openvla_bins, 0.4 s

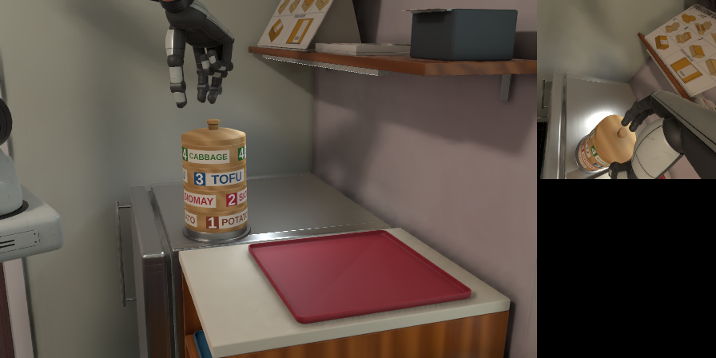R -153 -173 1129, 0 97 24, 43 -22 88, 75, tips 21 18 176, 34 114 178, 9 115 178, -14 57 93, -30 55 84. Base. Camera 440, 0 -97 -26

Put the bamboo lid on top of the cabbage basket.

100 129 92 128 128 128 141 128 128 128 128 128 128 128 128 128 128 128 128 128 128 128 128 128 128
